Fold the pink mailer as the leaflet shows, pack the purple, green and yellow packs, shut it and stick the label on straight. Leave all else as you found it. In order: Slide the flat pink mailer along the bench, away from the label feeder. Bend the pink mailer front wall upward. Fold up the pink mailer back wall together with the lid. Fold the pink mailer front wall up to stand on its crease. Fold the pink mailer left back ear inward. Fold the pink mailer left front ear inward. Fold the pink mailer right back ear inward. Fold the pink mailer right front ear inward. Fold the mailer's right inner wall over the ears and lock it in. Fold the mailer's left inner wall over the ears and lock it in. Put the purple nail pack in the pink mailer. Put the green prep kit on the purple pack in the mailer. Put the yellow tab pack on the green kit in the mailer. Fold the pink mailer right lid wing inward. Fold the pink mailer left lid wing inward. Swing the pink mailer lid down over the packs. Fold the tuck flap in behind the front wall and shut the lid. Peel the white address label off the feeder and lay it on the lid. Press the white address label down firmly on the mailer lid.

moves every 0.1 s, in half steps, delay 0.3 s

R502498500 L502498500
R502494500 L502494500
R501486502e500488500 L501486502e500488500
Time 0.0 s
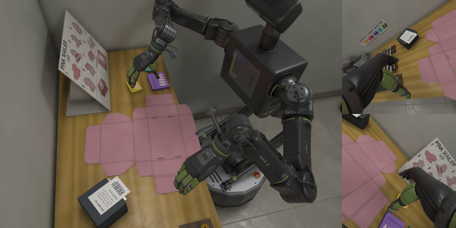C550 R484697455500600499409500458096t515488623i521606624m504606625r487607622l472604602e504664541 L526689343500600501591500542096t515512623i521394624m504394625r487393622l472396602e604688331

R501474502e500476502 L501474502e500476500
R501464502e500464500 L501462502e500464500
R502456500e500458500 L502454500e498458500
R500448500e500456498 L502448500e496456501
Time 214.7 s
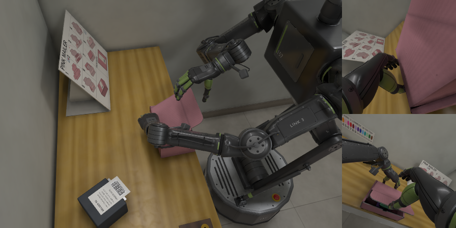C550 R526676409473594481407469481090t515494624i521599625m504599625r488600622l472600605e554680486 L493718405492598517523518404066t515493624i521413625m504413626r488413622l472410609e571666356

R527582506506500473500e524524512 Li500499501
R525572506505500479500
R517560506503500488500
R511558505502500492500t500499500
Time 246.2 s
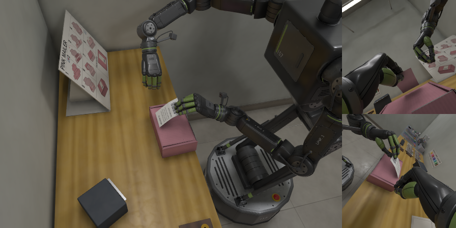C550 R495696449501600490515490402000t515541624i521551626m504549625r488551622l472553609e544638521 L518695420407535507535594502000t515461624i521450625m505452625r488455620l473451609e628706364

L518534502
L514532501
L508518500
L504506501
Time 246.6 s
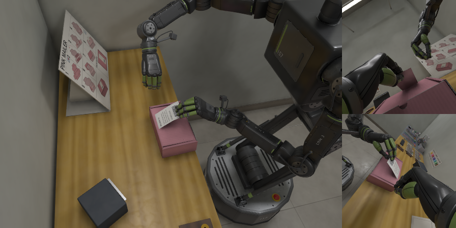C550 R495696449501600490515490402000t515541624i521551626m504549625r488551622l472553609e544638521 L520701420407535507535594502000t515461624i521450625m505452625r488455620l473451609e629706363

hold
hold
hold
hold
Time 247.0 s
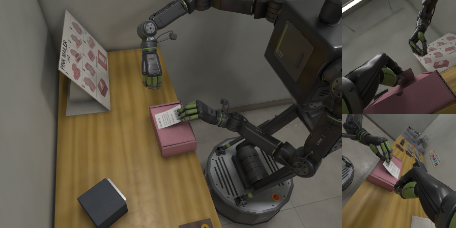C550 R495696449501600490515490402000t515541624i521551626m504549625r488551622l472553609e544638521 L522706421407535507535594502000t515461624i521450625m505452625r488455620l473451609e629706363

hold
hold
hold
hold
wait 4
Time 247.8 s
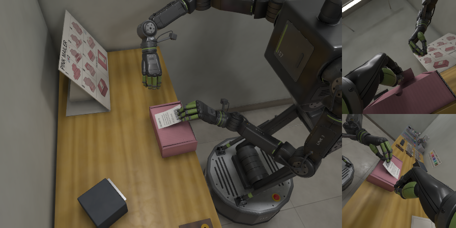C550 R495696449501600490515490402000t515541624i521551626m504549625r488551622l472553609e544638521 L522705421407535507535594502000t515461624i521450625m505452625r488455620l473451609e629706363

hold
hold
hold
hold
hold
Lt502486495m499507495
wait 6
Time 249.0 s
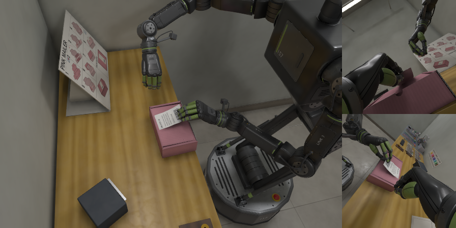C550 R495696449501600490515490402000t515541624i521551626m504549625r488551622l472553609e544638521 L522705421407535507535594502000t515461624i521450625m503453624r488455620l473451609e629706363

R509504459502496500500
R517510418504494501500e476502445
R519512398504494501500e471500430
R517512399501494502500e475502429
R520512404501492502500
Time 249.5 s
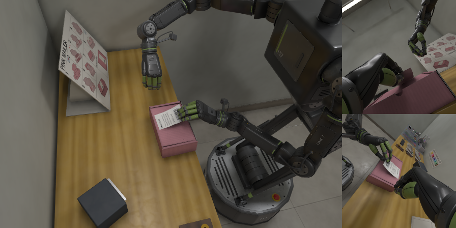C550 R495697446501600490516490402000t515541624i521551626m504549625r488551622l472553609e544638519 L522705421407535507535594502000t515462624i521450625m503453624r488455620l473451609e629706363

R518512412502494500500
R513522445502496500500 Lt500486495i499509496m502507496
R504528482
R502528500
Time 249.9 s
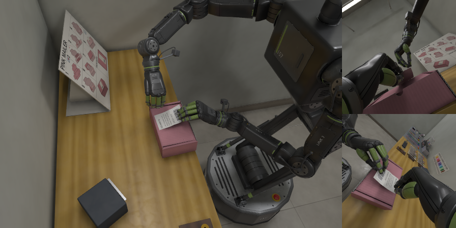C550 R499700424501600493521493402000t515541624i521551626m504549625r488551622l472553609e538639504 L522705420407535507535594502000t515462624i521450625m503453624r488455620l473451609e629706363

R502524500
R502520500
R502520500
R502520500
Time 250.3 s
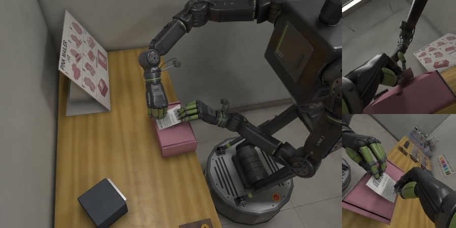C550 R500706417501600494523494403000t515541624i521551626m504549625r488551622l472553609e537642497 L522705420407535507535594502000t515461624i521450625m503453624r488455620l473451609e629706363

R502520499e501504494
R502512500e501500496
Rt501505498i499496498 Lt500489497i499507498m501505497
Rt501509497i499493498m500498499 Lt500496499i500502499m501502499
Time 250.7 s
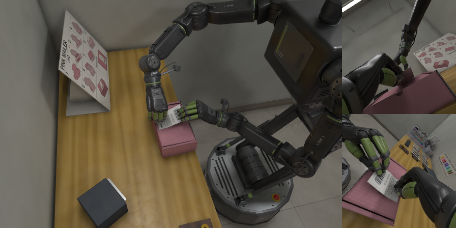C550 R500711417500600494523494403000t515541624i521551626m504549625r488551622l472553609e538646496 L522705420407535507535594502000t515461624i521450625m503452624r488455620l473451609e629706363

Rt501510496i499492497 Lt500501500i500499500m500499500r500499500l500499500
Lt500503500i500497500m500497500r500496500l500496500
Rt501508497i500494497 Lt500505500i500495500m499495500r500494500l500495500
Rt501509496 Lt500512500i500485501m500486500r500487501l500487500
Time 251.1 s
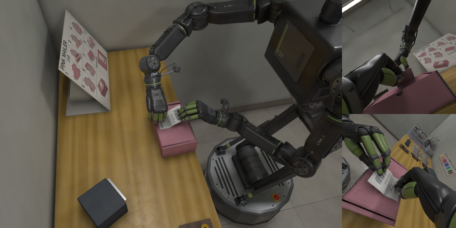C550 R499712417500600494523494403000t515542624i521552626m504549625r488551622l472553609e538645495 L522705421407535507535594502000t515462624i520450625m503452624r488455620l473451609e629706363

Rt501508496i500496498 Lt500513500i500489500m500487501r500489500
Rt501507497i500497499 Lt500511500m501491501r500490501l500493500
Rt501509496i499497498 Lt499507500r499493501l500494500
Rt501509497
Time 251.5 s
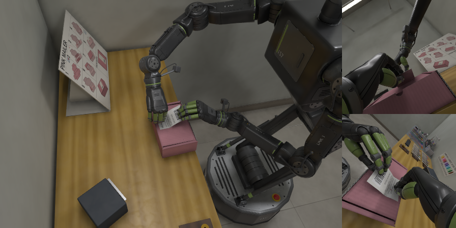C550 R500712417500600494523494403000t515542624i522549625m504549625r488551622l472553609e538645495 L522705421407535507535594502007t515467624i521444626m503446624r488448621l473445609e629706363

Ri499496498
Rt501510497 Lt499500499r500499500
Lt499498499
Lt499497500
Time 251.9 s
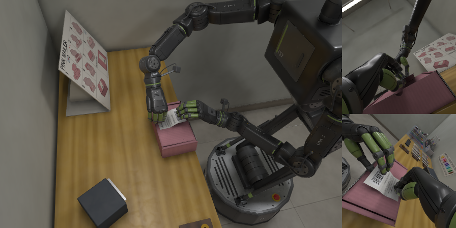C550 R500712417500600494523494403000t515542623i521549625m504549624r488551622l472553609e538645495 L522705421407535507535594502026t516478624i521437625m504437625r488437622l473435609e629706363

Rt502511497i499495498 Lt498497500m500499500
Lt498497500
Rt502510497 Lt498497500
Rt501508498i499496499 L506498499
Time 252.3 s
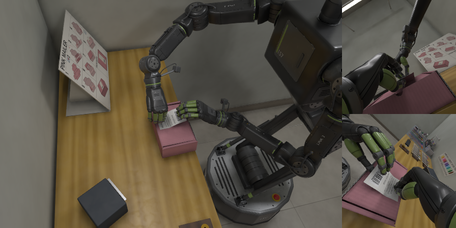C550 R500712417500600494523494403000t514542623i522549625m504549624r488551622l472553609e538645495 L522705421407535507535594502025t516477624i521437625m504437625r488436622l473434609e629706363

Rt501507498i499497499m501499500 L520494503
L535492508
Rt500506497 L545492510t500497500
Rm500499499 L549488503t501507500i500490500m500490500r500490500l500490500
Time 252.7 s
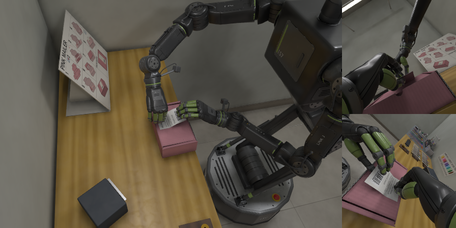C550 R500712417500600494523494403000t515542624i521549625m504549625r488551622l472553609e538645495 L522705421407535507535594502023t515474624i521437625m504436625r488436622l473434609e629706363

Rt500507497i500494498m500498499 L555476474t502515499i500484500m500485500r500489500l500487500
R501500502t501510497i499493497m500498499 L553472440t502512500r500488500l500487500
R501482502 L540482417t501505500r500492500l500492500
R513468505t502510497 L530492406r500495500
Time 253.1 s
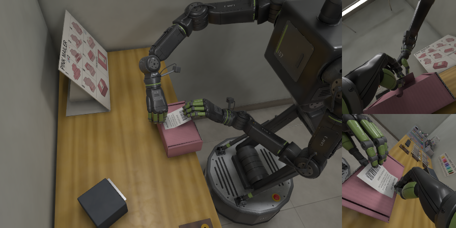C550 R500712416500600494523494403000t515543623i521551626m504549625r488551622l472553609e538645495 L529704421407535507535594502026t513475625i521435625m504434625r487434622l473432609e635706362

R546470513t502510497i500495498 L526494405
R568488518t502509497i500496498 L527494408
R546506513t502508497m500499499 L527496408
R515520506t502506498i499498499 L526496405
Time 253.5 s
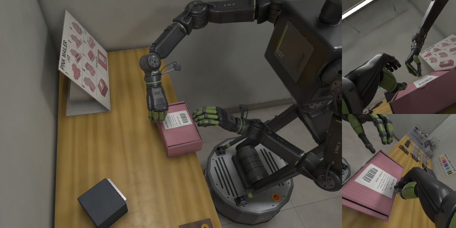C550 R501709417500600494523494403000t514542624i521549625m504549625r488551622l472553609e538643497 L539700405407536507536593502051t515487624i521421625m504421625r487421622l473418610e645701346

R502528500i499497499e500512492 L524498405
R500524498t502509497e500508492 L523496419
Rt501503499i500499499m500500501 L514496456
R503500503m500499500 L505498489
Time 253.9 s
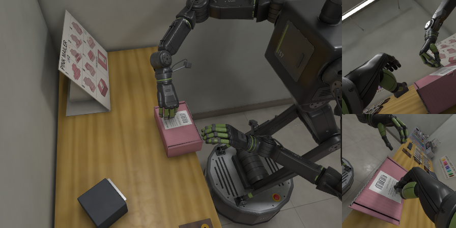C550 R510710419500600494523494403000t514542624i521549625m504549625r488551622l472553609e539643505 L544700384407536507536593502050t515486625i521421625m504421625r487421622l473418610e651689329

R501482502t502507497i500497498
R513466505t502510496i500496498m500498498
R546470513i500496498
R569488520t502511497m500498499e510478545
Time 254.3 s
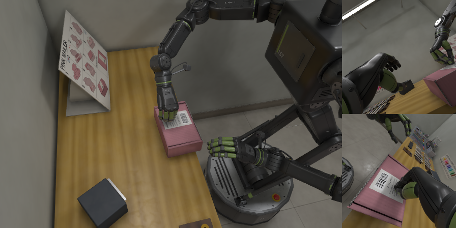C550 R510712419500600494523494403000t513542624i521550625m504550625r488551622l472553609e539643504 L547700372407536507536593502050t515486625i521421625m504421625r487421622l473418610e654681321

R546506515i499495498
R513520505
R500526500t502506498i499498499m500499500
R500522500t502504499i500499500
